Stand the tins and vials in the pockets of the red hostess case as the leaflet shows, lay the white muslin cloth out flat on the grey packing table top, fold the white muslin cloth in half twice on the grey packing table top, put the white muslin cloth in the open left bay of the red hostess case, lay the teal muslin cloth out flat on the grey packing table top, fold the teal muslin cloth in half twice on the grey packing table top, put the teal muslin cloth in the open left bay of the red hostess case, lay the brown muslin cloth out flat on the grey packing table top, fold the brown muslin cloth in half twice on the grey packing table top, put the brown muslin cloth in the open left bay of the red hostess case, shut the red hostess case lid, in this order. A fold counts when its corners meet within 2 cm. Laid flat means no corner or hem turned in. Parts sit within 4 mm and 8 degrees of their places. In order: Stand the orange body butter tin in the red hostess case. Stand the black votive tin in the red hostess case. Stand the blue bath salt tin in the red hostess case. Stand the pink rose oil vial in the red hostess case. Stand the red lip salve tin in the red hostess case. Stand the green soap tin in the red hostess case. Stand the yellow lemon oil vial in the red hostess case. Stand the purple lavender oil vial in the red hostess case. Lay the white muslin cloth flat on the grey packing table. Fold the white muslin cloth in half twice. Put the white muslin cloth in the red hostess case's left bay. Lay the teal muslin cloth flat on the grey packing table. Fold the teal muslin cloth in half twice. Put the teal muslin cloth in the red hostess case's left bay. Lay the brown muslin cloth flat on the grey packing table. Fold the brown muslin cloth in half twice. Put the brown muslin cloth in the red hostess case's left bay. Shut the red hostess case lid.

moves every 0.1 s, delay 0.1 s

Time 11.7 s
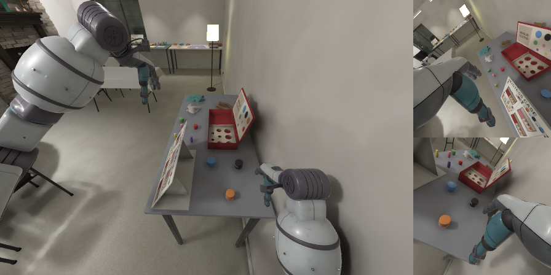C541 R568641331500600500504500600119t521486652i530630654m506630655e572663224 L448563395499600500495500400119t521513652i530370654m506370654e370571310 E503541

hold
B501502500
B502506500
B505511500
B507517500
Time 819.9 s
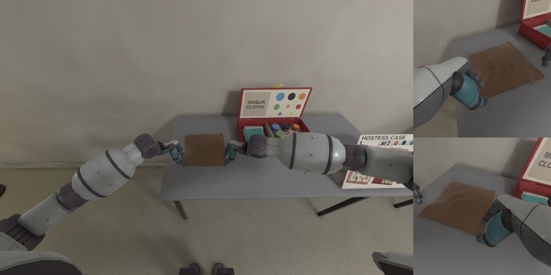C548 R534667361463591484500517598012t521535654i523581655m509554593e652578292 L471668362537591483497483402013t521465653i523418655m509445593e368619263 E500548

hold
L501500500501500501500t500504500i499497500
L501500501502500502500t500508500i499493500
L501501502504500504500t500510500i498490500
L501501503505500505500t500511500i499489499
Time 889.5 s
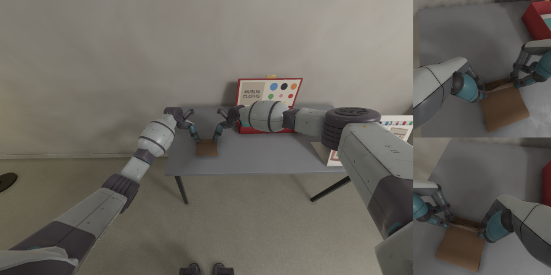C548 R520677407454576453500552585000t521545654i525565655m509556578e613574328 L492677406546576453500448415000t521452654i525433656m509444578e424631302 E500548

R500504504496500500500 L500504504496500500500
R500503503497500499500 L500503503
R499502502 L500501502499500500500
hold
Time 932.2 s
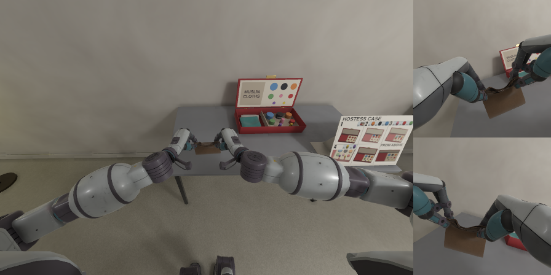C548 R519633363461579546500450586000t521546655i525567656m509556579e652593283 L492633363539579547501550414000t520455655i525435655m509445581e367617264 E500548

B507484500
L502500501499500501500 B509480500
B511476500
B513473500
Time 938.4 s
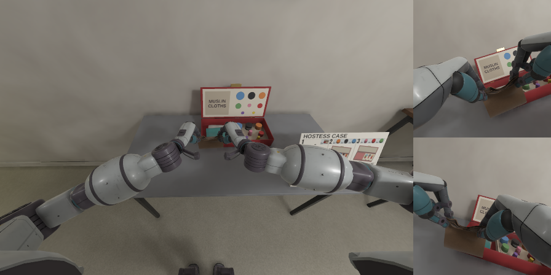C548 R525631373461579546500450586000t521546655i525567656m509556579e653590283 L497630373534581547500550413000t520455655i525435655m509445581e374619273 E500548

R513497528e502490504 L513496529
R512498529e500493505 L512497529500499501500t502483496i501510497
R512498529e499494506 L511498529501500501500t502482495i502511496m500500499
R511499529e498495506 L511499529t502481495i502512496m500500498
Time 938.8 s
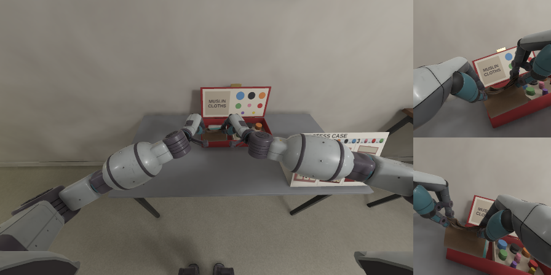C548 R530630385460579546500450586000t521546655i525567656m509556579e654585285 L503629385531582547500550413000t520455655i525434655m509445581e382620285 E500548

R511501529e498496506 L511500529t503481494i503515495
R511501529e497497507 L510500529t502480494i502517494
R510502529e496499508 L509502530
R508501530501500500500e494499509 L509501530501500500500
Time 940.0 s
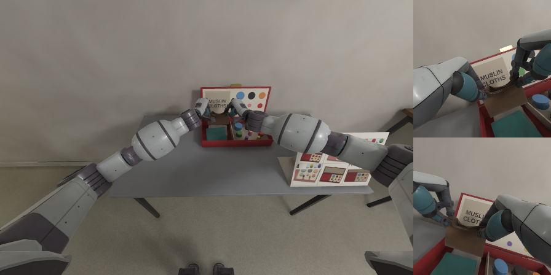C548 R538634424459578548500448585000t521546655i525567656m509556579e644585299 L510633425531581549500552415000t520453655i525433656m509444579e402618304 E500548

R500511528 L500511528e512498510
R500512523 L499513523e512500507
R500512517 L499513518e510501505
R500508512 L499509512
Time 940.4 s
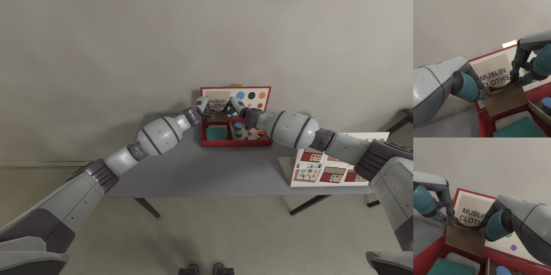C548 R538639435459578548500448585000t521546655i525567656m509556579e637587304 L510638436531581550500553415000t520453655i525433656m509444579e407617308 E500548

R500507507 L500507507
R500503503 L500504503t503482495i503516495
Lt502486496i502512496
Lt503487496i502511497m500501501
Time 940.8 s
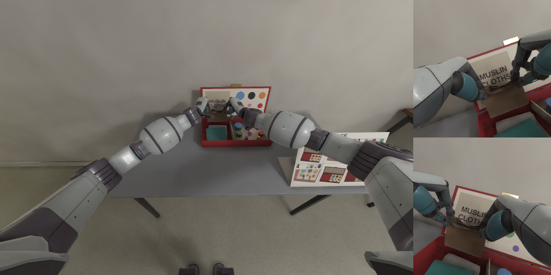C548 R538641438459578548500447585000t521546655i525567656m509556579e634589306 L510640439531581551500553415000t520453655i525434656m509444579e409617310 E500548

R500501500 Lt502486496m500501502
hold
Lm500500502
L501500500
L501499500
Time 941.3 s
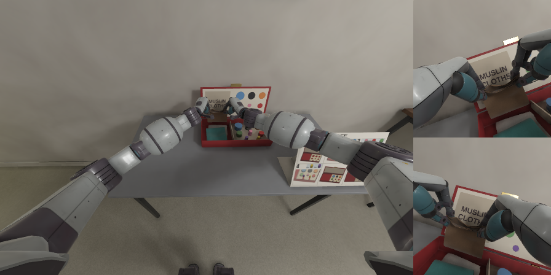C548 R538641438459578548500447585000t521546655i525567656m509556579e634590306 L510640439531581551500553415000t520454655i525433656m509445581e409617309 E500548

hold
hold
hold
hold
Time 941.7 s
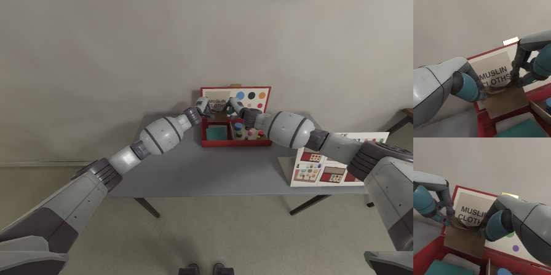C548 R538641438459578548500447585000t521546655i525567656m509556579e634590306 L511640439531581551500553415000t520454655i525433656m509445581e410617310 E500548

hold
hold
hold
hold
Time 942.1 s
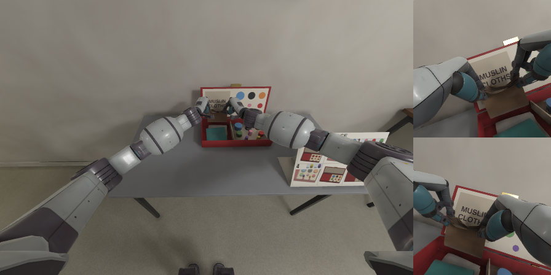C548 R538641438459578548500447585000t521546655i525567656m509556579e634590306 L511640439531581551500553415000t520454655i525433656m509444581e410617310 E500548

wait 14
R500502501 L500503500
R499505501 L499506501
R498509502 L498509501
R499511502 L498511501
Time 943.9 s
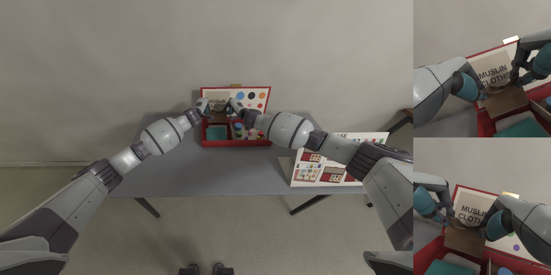C548 R538642439459578548500447585000t521546655i525567656m509556579e634590306 L510641439531581551500553415000t520454655i525433656m509444581e410617309 E500548

R499514502e495509499 L498514501
R499516501e494510499 L499516500
R499517499e495510498 L500517499499500499500
R500516497499500500500 L500517497498500499500
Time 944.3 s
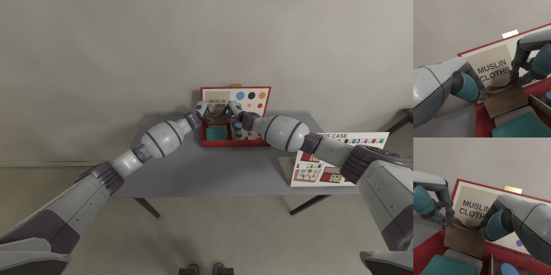C548 R537648439460578548500447585000t521546655i525567656m509556579e631594306 L510647439531581551500553415000t520454655i525433656m509444581e411620308 E500548

R500515495498500500500 L499515495498500500500
R500513492498500500500 L500513492498500500500
R500513489497500500500 L500512489497500500500
R501511487496500500500 L500511487496500500500e494499498
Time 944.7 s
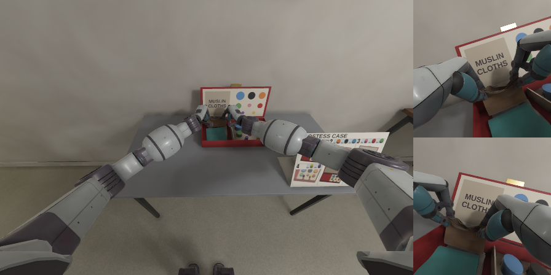C548 R537655436459579546500450586000t521546655i525567656m509556579e631597305 L510654436531582548500550414000t520454655i525433656m509444581e411622306 E500548

R500508488495500500500 L500508488495500501500
R500507489494500500500 L500507489494500501500t502485496
R500507490494500500500 L501507490494500500500
R501507491494500499500 L500507491494500500500
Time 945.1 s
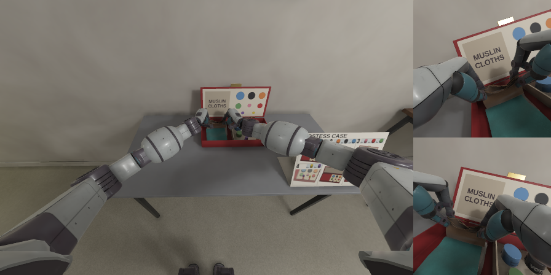C548 R537659431459582540500456590000t521546655i525567656m509556579e633595305 L510658431531586542500544410000t520454655i525433656m509444581e409621305 E500548

R500506491494500499500 L500506491494500500500
R500506491494500500500 L500506491494500500500
R500507491494500500500e503485506 L500507491494500500500
R500507491494500500500e502484507 L500506492494500500500
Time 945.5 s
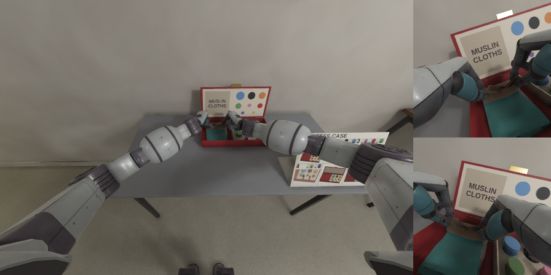C548 R537662427460585533500464593000t521546655i525567656m509556579e634590306 L510661427531589534500536407000t520454655i525433656m509444581e408620305 E500548

R500505493494500500500e502487505 L500505494494500500500
R500505494495500500500 L500504495495500500500
R500503496497500500500 L500504496
R500502497497499499500 L500502497498501500500
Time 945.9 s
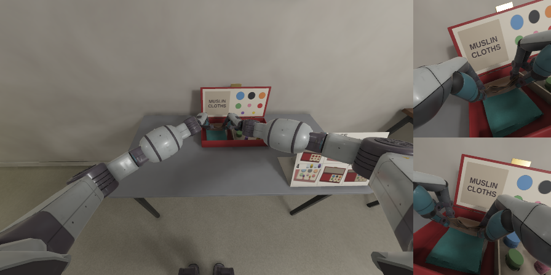C548 R537664424459587528501470595000t521546655i525567656m509556579e635586308 L510664424531591528501530404000t520454655i525433656m509445581e407619306 E500548

hold
hold
hold
hold
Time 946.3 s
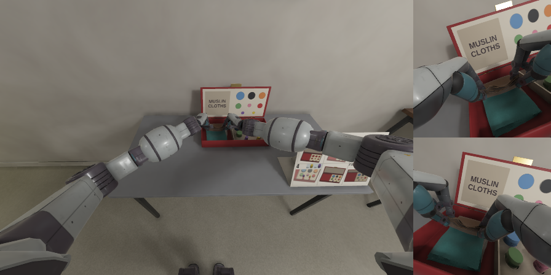C548 R537665423460588525500473596000t521546655i525567656m509556579e635584308 L510664423531591526500528404000t520454655i525433656m509444581e406619306 E500548

hold
hold
R500501499 L500501499
R500502498 L500502498499500500500
R500503497499500500500 L500503497498500500500
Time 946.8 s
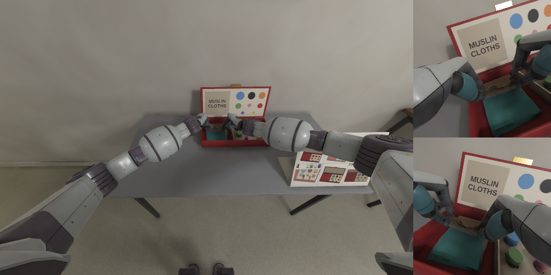C548 R537665423460588525500473596000t521546655i525567656m509556579e635584308 L510664423531591526500528404000t520454655i525433656m509444581e406619306 E500548

R500504496498500500500 L500503496498500500500
R500504495497500500500 L500504495497500500500
R500505494497500500500 L500506494497500500500
R501505494497500500500 L500505494497500500500
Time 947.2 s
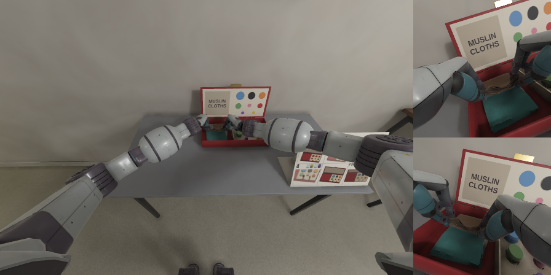C548 R537667421460589523500475597000t521546655i525567656m509556579e635583309 L510666421531592523500525403000t520454655i525433656m509444581e406619306 E500548

R501506493497500500500 L500505493497500500500
R500504494497500500500 L501504495498500500500e498497501
R500503496 L501504496498500500500
R500502498499500500500 L500502497
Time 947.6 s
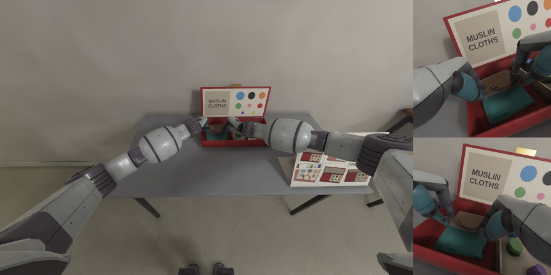C548 R537669418460590519500479598000t521546655i525567656m509556579e636582309 L510668418531593520500521402000t520454655i525433656m509445581e405619306 E500548

R500503498
R500501499499500500500 L500501499499500500500
L500500500
hold
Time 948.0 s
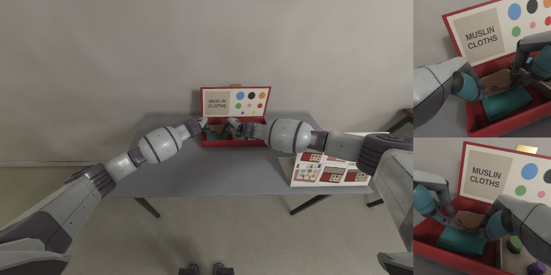C548 R537670417460590518500481598000t521546655i525567656m509556579e636582309 L510669418531593519500520402000t520454655i525433656m509444581e405618306 E500548

hold
hold
hold
R500500499t502518495 L499500500t502486497
Rt502512496i502490496m500499503 L498501501t502491497i500506498m500501503
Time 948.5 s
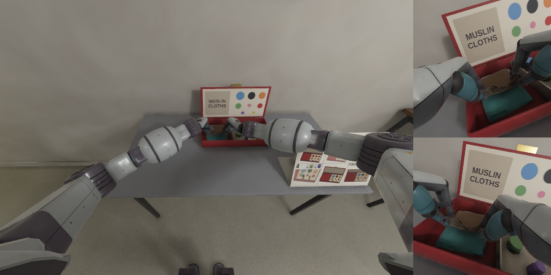C548 R537670417460590518500481598000t521546655i525567656m509556579e636582309 L510669418531593518500519402000t520454655i525433656m509444581e405618306 E500548

R501499499t501501498i500501499m500500507 L498499500t502501498i499496499m500500507
R502497499t501494498i499509499m500498510 L499497499t502507498i499490500m500500508
R502496499t500492499i498510499m500499511 L499495499t502508498i498487500m500500507
R501495498t500492500i498510500m500500507 L499495499t501507499i499492499m500501505
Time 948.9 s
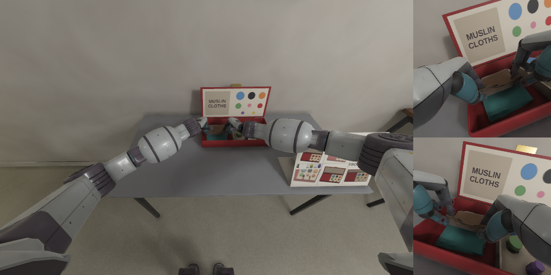C548 R538669417460590518500481598000t521545653i525570655m509555585e637582308 L509669418531593518500519402000t521455654i524429655m509445588e405618306 E500548

R501494497t500497500i499504500m500500503 L499493497i500498499
R501492496m500500501 L499492496t500501500
R502490495i500499500 L499491496i500501500
R502489496e506490499 L499489496
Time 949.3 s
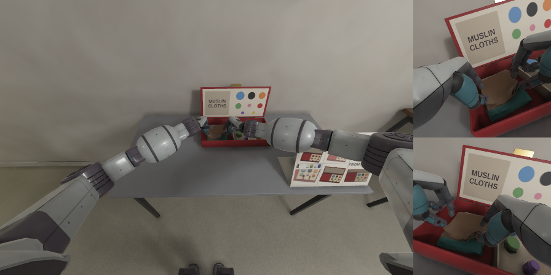C548 R538667416460590518500481598008t521538653i523578655m509554592e638580308 L509666416531593518500519402007t522462653i524422655m509446593e403618305 E500548

R503487497e506488500 L498486497
R503484498e506488499 L499484498
R501481497e506487499 L499481498
R501478498e506485499 L499478497
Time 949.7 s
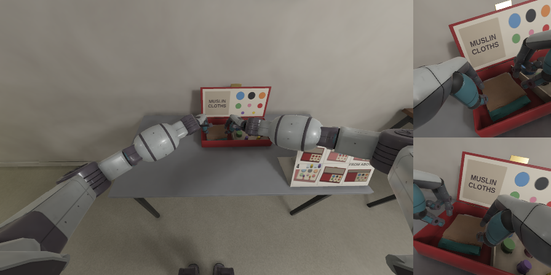C548 R539661414460590518500481598007t521539653i523578655m509554593e641576307 L508660415531593518500519402007t521462653i523422655m509446593e401616306 E500548

R501476497e507484499 L499475497
R501474496e508484498 L499474497
R500478496e506486499 L500478497
R501483498e504489499 L501483498
